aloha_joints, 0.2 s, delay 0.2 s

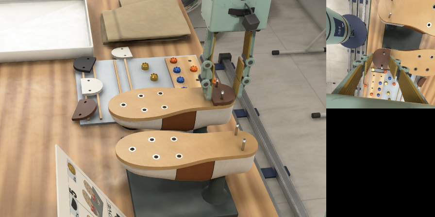R joints 13 6 133 0 41 -103, 475 -104 1051, 0 0 -100, 100 0 0, 56. Torso joints 45. Base. Camera 818 810 1737, -17 -77 -62, -98 18 5
[0.230, 0.107, 2.317, 0.000, 0.718, -1.799, 0.32, 0.045, 0.000, 0.000, 0.000]

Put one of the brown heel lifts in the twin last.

[0.228, 0.110, 2.319, -0.003, 0.714, -1.795, 0.40, 0.045, 0.000, 0.000, 0.000]
